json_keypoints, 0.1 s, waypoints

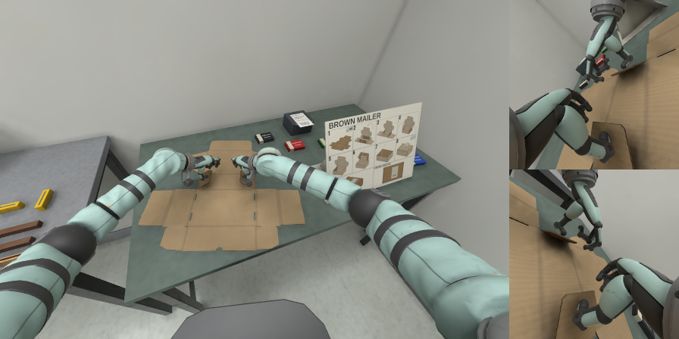R 619 -3 41, 18 14 -97, 78 59 22, 28, tips 19 11 90, 13 68 91, 5 37 62. L 627 111 43, 14 -17 -98, -65 72 -22, 29, tips 17 -10 91, 13 -68 91, 5 -36 62. Base. Head -5 42. Camera 132 -7 591, 67 -7 -74, -9 -100 1
{"right": {"points": [597.8, -18.9, 158.3, 600.0, -16.7, 35.9, 637.8, 11.7, 46.7], "thumb": [18.6, 11.1, 90.4], "index": [13.1, 67.7, 91.1], "middle": [5.3, 36.6, 62.2]}, "left": {"points": [609.9, 130.6, 160.0, 610.9, 128.5, 37.5, 643.1, 92.9, 48.3], "thumb": [16.7, -10.4, 90.6], "index": [13.1, -67.7, 91.3], "middle": [5.2, -36.5, 62.0]}, "base": [0.0, 0.0, 0.000], "head": [-0.096, 0.728]}

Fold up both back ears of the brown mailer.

{"right": {"points": [599.7, 0.0, 131.9, 600.4, 0.8, 9.4, 640.1, 28.0, 19.7], "thumb": [17.6, 9.1, 90.4], "index": [13.4, 67.3, 91.2], "middle": [5.9, 36.6, 62.4]}, "left": {"points": [608.5, 111.5, 133.5, 608.3, 110.8, 10.9, 643.8, 77.3, 21.2], "thumb": [14.7, -9.4, 90.6], "index": [13.2, -67.9, 91.3], "middle": [4.7, -36.4, 62.2]}, "base": [0.1, 0.2, 0.000]}
